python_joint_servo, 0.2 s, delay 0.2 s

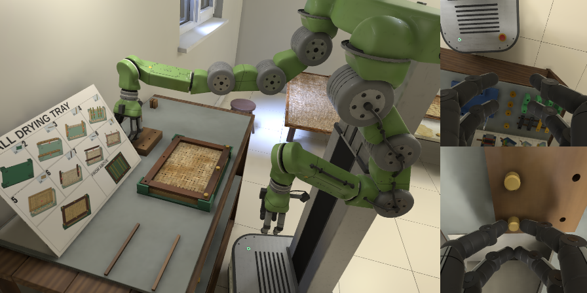R joints -2 44 28 26 160 113 -18, 696 -97 64, 8 30 -95, -97 26 0, 12, tips 18 -13 146, 18 15 147, -18 7 147, -18 -7 147. L joints -4 -46 12 147 120 147 30, 192 191 -10, 0 0 -100, 7 100 0, 35, tips 19 25 146, 18 -25 147, -18 -25 147, -18 25 147. Torso joints 668. Base. Camera 410 785 665, -6 -83 -56, -100 0 10
right.servo_j([-0.043, 0.774, 0.483, 0.456, 2.793, 1.973, -0.318])
right.gripper.move(0.012)
right.move_thumb(0.018, -0.013, 0.146)
right.move_index(0.018, 0.015, 0.147)
right.move_middle(-0.018, 0.007, 0.147)
right.move_ring(-0.018, -0.007, 0.147)
left.servo_j([-0.063, -0.801, 0.208, 2.559, 2.101, 2.571, 0.521])
left.gripper.move(0.035)
left.move_thumb(0.019, 0.025, 0.146)
left.move_index(0.018, -0.025, 0.147)
left.move_middle(-0.018, -0.025, 0.147)
left.move_ring(-0.018, 0.025, 0.147)
torso.move(0.668)
base.move(0.000, 0.000, 0.000)

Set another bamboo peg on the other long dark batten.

right.servo_j([-0.042, 0.764, 0.515, 0.461, 2.775, 2.010, -0.331])
right.gripper.move(0.000)
right.move_thumb(0.018, -0.007, 0.144)
right.move_index(0.018, 0.006, 0.143)
right.move_middle(-0.018, -0.001, 0.143)
right.move_ring(-0.018, 0.000, 0.143)
left.servo_j([-0.062, -0.803, 0.206, 2.562, 2.103, 2.569, 0.522])
left.move_middle(-0.018, -0.026, 0.147)
left.move_ring(-0.018, 0.025, 0.146)
